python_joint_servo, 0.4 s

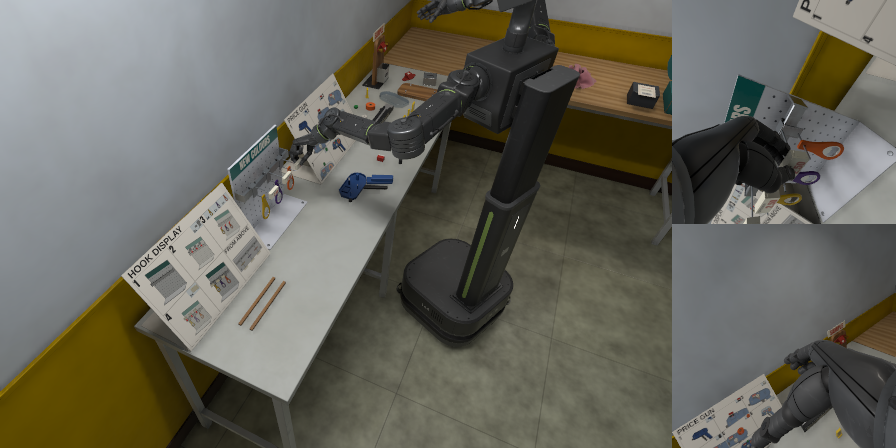R joints 120 45 -83 134 -112 70 -35, 430 -9 554, 28 79 -54, 93 -37 -7, 81, tips 13 -10 103, 18 89 104, 3 90 105, -11 90 102, -24 88 86. L joints 98 107 -113 108 34 -54 44, 365 634 235, -10 41 -91, -89 -45 -11, 4, tips 10 -32 103, 19 -48 105, 5 -49 105, -9 -37 47, -19 -35 43. Torso joints 823. Base. Camera -675 1319 1154, 55 -45 -70, -63 -77 0
right.servo_j([2.097, 0.787, -1.448, 2.337, -1.956, 1.219, -0.616])
right.gripper.move(0.081)
right.move_thumb(0.013, -0.010, 0.103)
right.move_index(0.018, 0.089, 0.104)
right.move_middle(0.003, 0.090, 0.105)
right.move_ring(-0.011, 0.090, 0.102)
right.move_little(-0.024, 0.088, 0.086)
left.servo_j([1.707, 1.871, -1.969, 1.885, 0.598, -0.949, 0.761])
left.gripper.move(0.004)
left.move_thumb(0.010, -0.032, 0.103)
left.move_index(0.019, -0.048, 0.105)
left.move_middle(0.005, -0.049, 0.105)
left.move_ring(-0.009, -0.037, 0.047)
left.move_little(-0.019, -0.035, 0.043)
torso.move(0.823)
base.move(0.000, 0.000, 0.000)

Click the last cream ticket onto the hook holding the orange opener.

right.servo_j([2.096, 0.777, -1.450, 2.326, -1.957, 1.219, -0.618])
left.servo_j([1.693, 1.847, -2.013, 1.854, 0.573, -0.910, 0.806])
left.gripper.move(0.000)
left.move_thumb(0.019, -0.070, 0.078)
left.move_index(0.015, -0.027, 0.094)
left.move_middle(0.004, -0.030, 0.092)
torso.move(0.822)
